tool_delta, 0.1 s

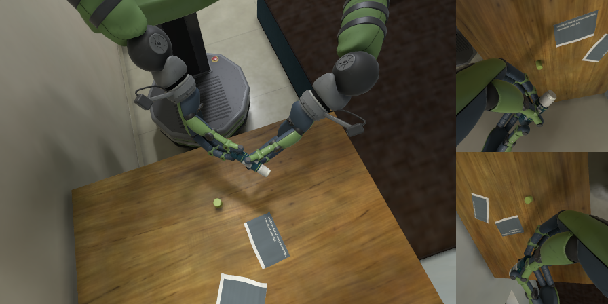R -34 478 194, 80 25 -55, -30 95 -1, 22, tips 15 22 147, 23 61 143, 6 58 144. L 2 485 173, -83 -1 -55, 11 -98 -16, 20, tips 15 -27 147, 24 -61 144, 6 -62 145. Camera 720, -9 93 37, 100 10 0

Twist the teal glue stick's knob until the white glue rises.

R499500501500501436484t501511500i499495498m500495498 L500500500500500500485t503470497i496522491m500513494
